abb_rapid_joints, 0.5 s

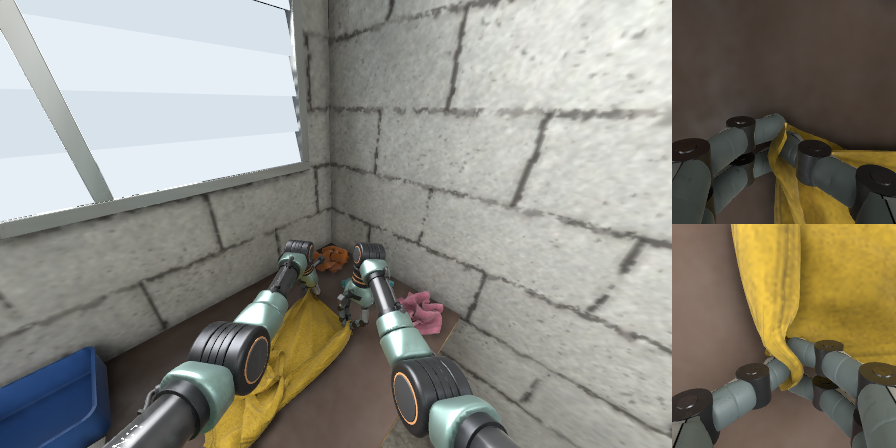R joints 52 -16 51 3 -111 -31, 603 -44 33, -17 19 -97, 71 71 1, 0, tips 0 -4 143, 12 9 146, -12 7 145. L joints 63 -13 29 -5 -74 56, 750 89 24, 31 -7 -95, -68 -71 -17, 0, tips 0 4 142, 12 -7 145, -12 -7 144. Torso joints 671. Base. Head 0 28. Camera 147 0 621, 88 0 -47, 0 -100 0
T_ROB_R: MoveAbsJ [52.2,-16.0,50.7,3.3,-111.1,-30.8], vmax, fine, tool0;
T_ROB_R: g_MoveTo 0.0;
T_ROB_R: Set_thumb [0.0,-4.4,142.6];
T_ROB_R: Set_index [11.5,8.7,145.9];
T_ROB_R: Set_middle [-11.5,7.4,145.4];
T_ROB_L: MoveAbsJ [62.8,-12.5,29.3,-5.3,-73.6,55.8], vmax, fine, tool0;
T_ROB_L: g_MoveTo 0.0;
T_ROB_L: Set_thumb [0.0,3.5,141.6];
T_ROB_L: Set_index [11.5,-6.9,144.7];
T_ROB_L: Set_middle [-11.5,-7.1,144.3];
Set_torso [671.4];
Set_base [0.0,0.0,0.0];
Set_head [0.0,27.9];

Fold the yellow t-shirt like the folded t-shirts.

T_ROB_R: MoveAbsJ [68.7,-16.7,18.7,3.4,-100.3,-28.3], vmax, fine, tool0;
T_ROB_R: Set_thumb [0.0,5.5,137.6];
T_ROB_R: Set_index [11.5,-1.5,141.7];
T_ROB_R: Set_middle [-11.5,-1.6,141.2];
T_ROB_L: MoveAbsJ [62.7,-12.6,29.4,-5.3,-73.7,55.8], vmax, fine, tool0;
T_ROB_L: Set_thumb [0.0,-17.3,127.8];
T_ROB_L: Set_index [11.5,12.6,134.0];
T_ROB_L: Set_middle [-11.5,10.8,135.1];
Set_base [-0.1,0.0,0.0];
Set_head [0.0,28.1];
